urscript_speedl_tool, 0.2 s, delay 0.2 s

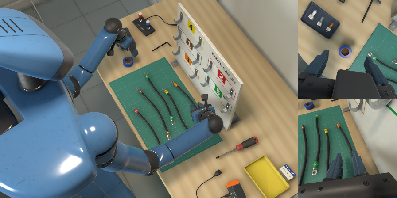R 173 1721 955, -24 66 72, 93 -4 35, 27. L -137 1666 1243, 19 96 19, 77 -3 -64, 94. Base. Camera 2544, -2 86 50, 100 2 0

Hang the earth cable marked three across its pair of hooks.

speedl(in_tool([0.021, 0.011, 0.029, -0.01, 0.08, 0.02]), a=5) # right
rq_move(181) # right
speedl(in_tool([0.000, 0.000, 0.000, 0.00, 0.00, 0.00]), a=5) # left
rq_move(0) # left
set_base([0.000, 0.000, 0.00])
